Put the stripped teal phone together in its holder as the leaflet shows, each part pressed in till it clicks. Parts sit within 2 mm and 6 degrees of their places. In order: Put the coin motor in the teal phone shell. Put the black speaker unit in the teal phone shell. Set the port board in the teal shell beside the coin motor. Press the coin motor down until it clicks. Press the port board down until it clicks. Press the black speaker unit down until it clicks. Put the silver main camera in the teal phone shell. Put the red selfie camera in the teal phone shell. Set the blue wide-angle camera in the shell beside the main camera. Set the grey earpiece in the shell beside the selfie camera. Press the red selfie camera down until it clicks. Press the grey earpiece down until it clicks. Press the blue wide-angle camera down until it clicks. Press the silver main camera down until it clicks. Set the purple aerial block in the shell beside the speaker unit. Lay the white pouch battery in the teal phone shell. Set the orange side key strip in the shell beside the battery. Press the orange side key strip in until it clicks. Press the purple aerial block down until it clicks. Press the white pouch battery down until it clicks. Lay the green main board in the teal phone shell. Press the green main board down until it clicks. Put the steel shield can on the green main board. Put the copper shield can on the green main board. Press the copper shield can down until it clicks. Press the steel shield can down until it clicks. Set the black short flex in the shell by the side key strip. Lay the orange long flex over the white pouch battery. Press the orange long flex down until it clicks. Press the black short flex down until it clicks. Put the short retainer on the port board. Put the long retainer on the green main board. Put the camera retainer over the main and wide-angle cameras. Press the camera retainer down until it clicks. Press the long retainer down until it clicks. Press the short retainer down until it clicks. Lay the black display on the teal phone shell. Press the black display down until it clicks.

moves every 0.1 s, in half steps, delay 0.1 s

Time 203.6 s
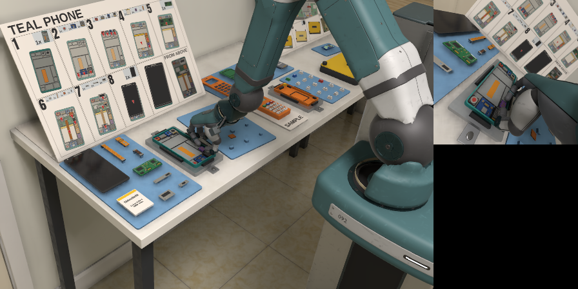C536 R499676486501600501430500572010t517529607i518563608m506544565e540541446

R500492500
R501484498t500501500i500501500m500500502
R504474498m500499505
R508464496m500499507
R514456496500502500500m500500506
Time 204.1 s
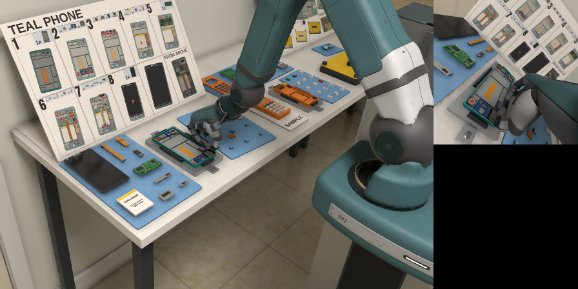C536 R499673486501600502431500572009t518529607i518564608m506544568e542538444

R515456494m500500504
R510470498
Rm500500502
hold
R500500500
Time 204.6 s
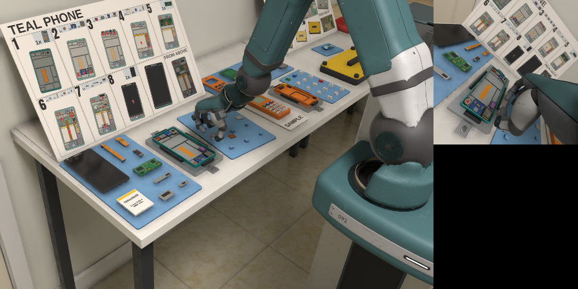C536 R502665485502600502431500573009t518529607i518564608m506543574e548532439

Ri499501500
Rt500497504i499505506m500500504
Rt500487513i498517515m499505522
Rt501475517i500530516m497528543
Rt499466512i503535509m497551544
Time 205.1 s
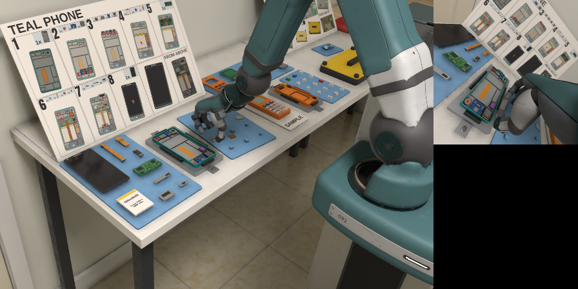C536 R502665485502600502431500573023t518522616i516576620m506545588e548532439

Rt499471504i505523502m497552528
Rt498483499i504510499m501533508
Rt498493498i502502499m501519500
hold
hold
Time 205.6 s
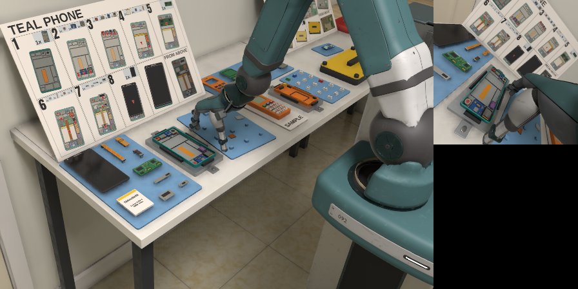C536 R502665485502600502431500573096t516489623i521604625m504603625e548532439

B504500503
B515500512
B531501525
B545501537
R498500496 B555502544
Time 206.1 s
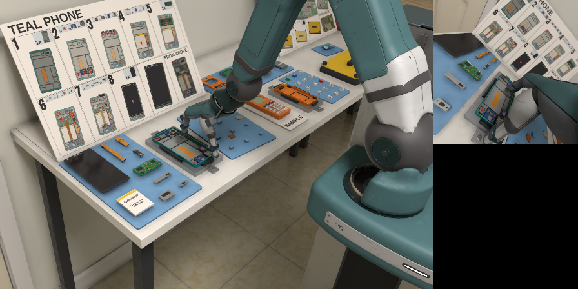C536 R493665474501600501428500569096t515488623i521601626m504606625e543532433

B559502547
R500500500 B557502547
B549502540
B536501530
B520500516
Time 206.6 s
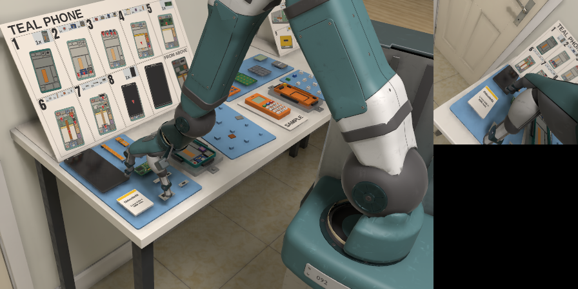C536 R468665436501600502418500557096t515488623i521601626m504606625e523532403

R503500503
hold
hold
hold
R498500499
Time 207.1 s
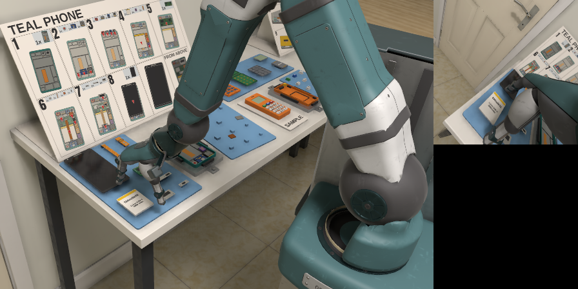C536 R466665432501600502417500556096t515488623i521601626m504606625e521532397

hold
hold
hold
R491490505499504502500t500511502i500493500m500490501
R479480513495508503500i500491500m500487501
R467466522492514506500t500510501i500491499m500488500
